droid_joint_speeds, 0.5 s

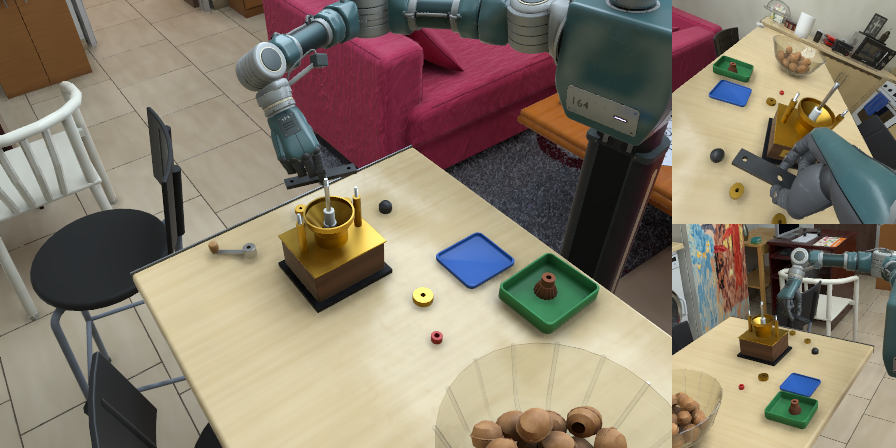R joints 76 71 -73 85 122 -80 -51, 489 -307 109, -23 10 -97, 40 92 0, 9, tips 15 31 124, 15 64 125, 7 45 63, -10 43 56, -22 41 51. Torso joints 679. Camera 1013 424 796, -45 -59 -67, -76 65 -7

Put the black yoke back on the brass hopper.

[0.39, -0.45, 0.05, -0.29, 0.01, -0.42, 0.14, 1.00, 0.000, 0.000, 0.000, 0.000, 0.000, 0.000, 0.000, 0.000, 0.000, 0.000, 0.000, 0.000, 0.000, 0.000, 0.000, 0.000]
